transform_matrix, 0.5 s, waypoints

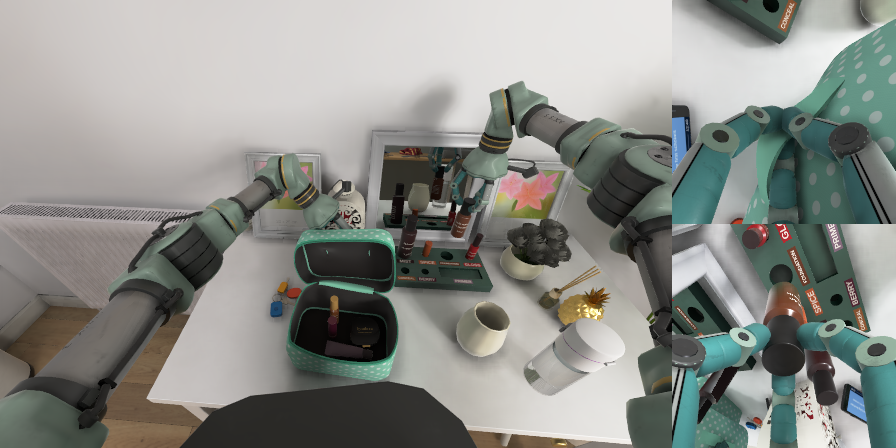R 625 -406 985, -1 1 -100, -41 91 1, 23, tips 0 -19 146, 16 9 146, -18 10 146. L 588 -88 909, -23 -61 -76, -57 -55 61, 0, tips 0 5 148, 5 -4 148, -9 -7 149. Base. Camera 112 -10 1390, 75 -7 -66, -9 -100 0
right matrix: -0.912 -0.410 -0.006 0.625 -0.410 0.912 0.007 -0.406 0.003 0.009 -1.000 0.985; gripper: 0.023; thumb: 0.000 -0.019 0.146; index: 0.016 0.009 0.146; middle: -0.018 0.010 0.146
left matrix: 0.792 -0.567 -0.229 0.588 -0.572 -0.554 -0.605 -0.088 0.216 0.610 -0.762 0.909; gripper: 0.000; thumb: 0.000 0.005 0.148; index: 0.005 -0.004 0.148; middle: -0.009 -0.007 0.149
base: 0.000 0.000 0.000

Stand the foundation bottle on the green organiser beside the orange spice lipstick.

right matrix: -0.909 -0.417 -0.001 0.629 -0.417 0.909 0.001 -0.407 0.000 0.001 -1.000 0.923; gripper: 0.008; thumb: 0.000 -0.006 0.139; index: -0.003 -0.001 0.135; middle: 0.003 -0.001 0.134
left matrix: 0.792 -0.567 -0.227 0.587 -0.571 -0.553 -0.607 -0.088 0.218 0.610 -0.762 0.909; gripper: 0.044; thumb: 0.000 -0.025 0.127; index: -0.029 0.017 0.115; middle: 0.027 0.015 0.116
